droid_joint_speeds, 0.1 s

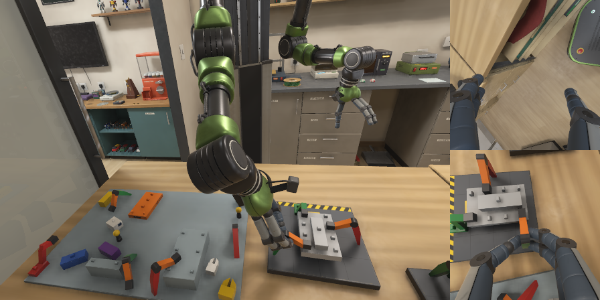R joints 25 31 42 31 -103 3, 600 -341 924, 36 30 -88, 76 -65 9, 6, tips 0 -12 144, 12 11 147, -12 11 146. L joints 0 -25 117 0 -107 0, 330 220 948, 42 0 -91, -91 0 -42, 126, tips 0 75 145, 12 -74 147, -12 -74 147. Torso joints 823. Base. Camera 841 -559 1312, -80 35 -48, 44 89 -8

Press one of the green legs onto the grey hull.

[0.00, 0.00, 0.00, 0.00, 0.00, 0.00, 0.93, 0.000, -0.061, 0.019, 0.000, 0.056, 0.015, 0.000, 0.057, 0.016, 0.00, 0.00, 0.00, 0.00, 0.00, 0.00, 0.00, 0.000, 0.000, 0.000, 0.000, 0.000, 0.000, 0.000, 0.000, 0.000, 0.000, 0.000, 0.000, 0.00]
